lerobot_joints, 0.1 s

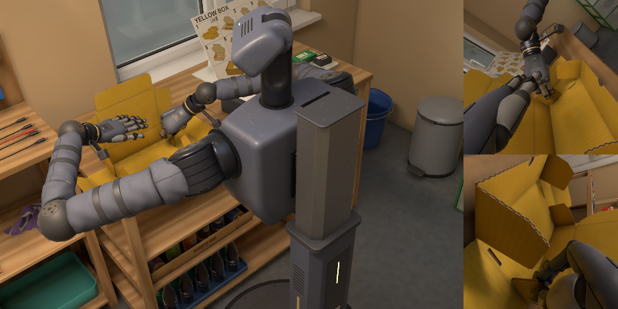R joints 67 30 -82 93 60 -39 -35, 598 0 43, 57 1 -82, -2 100 0, 0, tips 15 39 124, 23 50 126, 7 50 125, -10 43 56, -22 42 51. L joints 58 62 -58 101 113 -53 -65, 536 202 132, 29 -24 -93, -8 96 -27, 29, tips 56 -104 74, 27 -143 97, 5 -154 102, -18 -145 98, -40 -123 86. Torso joints 600. Base. Camera -693 670 1064, 64 -46 -62, -62 -78 -6
{"right_j1.pos": 67.0, "right_j2.pos": 29.9, "right_j3.pos": -82.2, "right_j4.pos": 93.4, "right_j5.pos": 59.7, "right_j6.pos": -38.9, "right_j7.pos": -35.3, "right_grip.pos": 0, "right_thumb_x.pos": 14.7, "right_thumb_y.pos": 38.9, "right_thumb_z.pos": 123.6, "right_index_x.pos": 23.3, "right_index_y.pos": 50.5, "right_index_z.pos": 125.7, "right_middle_x.pos": 7.0, "right_middle_y.pos": 50.2, "right_middle_z.pos": 124.5, "right_ring_x.pos": -9.9, "right_ring_y.pos": 43.5, "right_ring_z.pos": 55.6, "right_little_x.pos": -21.9, "right_little_y.pos": 42.2, "right_little_z.pos": 50.5, "left_j1.pos": 57.6, "left_j2.pos": 61.8, "left_j3.pos": -57.9, "left_j4.pos": 100.8, "left_j5.pos": 113.1, "left_j6.pos": -52.8, "left_j7.pos": -65.4, "left_grip.pos": 31, "left_thumb_x.pos": 56.0, "left_thumb_y.pos": -103.9, "left_thumb_z.pos": 74.3, "left_index_x.pos": 26.9, "left_index_y.pos": -143.0, "left_index_z.pos": 96.8, "left_middle_x.pos": 4.5, "left_middle_y.pos": -153.5, "left_middle_z.pos": 101.8, "left_ring_x.pos": -18.0, "left_ring_y.pos": -144.6, "left_ring_z.pos": 97.8, "left_little_x.pos": -39.8, "left_little_y.pos": -122.8, "left_little_z.pos": 85.5, "t1.pos": 600.1, "forward.pos": 0.0, "left.pos": 0.0, "turn_left.pos": 0.0}

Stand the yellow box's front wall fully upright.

{"right_j1.pos": 66.8, "right_j2.pos": 29.6, "right_j3.pos": -82.6, "right_j4.pos": 92.1, "right_j5.pos": 60.6, "right_j6.pos": -38.8, "right_j7.pos": -36.0, "right_grip.pos": 0, "right_thumb_x.pos": 25.4, "right_thumb_y.pos": 75.9, "right_thumb_z.pos": 102.6, "right_index_x.pos": 17.7, "right_index_y.pos": 29.2, "right_index_z.pos": 114.6, "right_middle_x.pos": 4.2, "right_middle_y.pos": 34.7, "right_middle_z.pos": 116.0, "right_ring_x.pos": -10.0, "right_ring_y.pos": 43.2, "right_ring_z.pos": 55.9, "right_little_x.pos": -21.5, "right_little_y.pos": 41.7, "right_little_z.pos": 50.9, "left_j1.pos": 48.5, "left_j2.pos": 64.2, "left_j3.pos": -53.3, "left_j4.pos": 100.4, "left_j5.pos": 121.6, "left_j6.pos": -49.4, "left_j7.pos": -83.7, "left_grip.pos": 31, "left_thumb_x.pos": 57.1, "left_thumb_y.pos": -103.9, "left_thumb_z.pos": 74.3, "left_index_x.pos": 26.8, "left_index_y.pos": -143.1, "left_index_z.pos": 96.7, "left_middle_x.pos": 4.7, "left_middle_y.pos": -153.5, "left_middle_z.pos": 101.7, "left_ring_x.pos": -18.1, "left_ring_y.pos": -144.8, "left_ring_z.pos": 97.6, "left_little_x.pos": -39.8, "left_little_y.pos": -122.8, "left_little_z.pos": 84.5, "t1.pos": 599.8, "forward.pos": 0.0, "left.pos": 0.0, "turn_left.pos": 0.0}
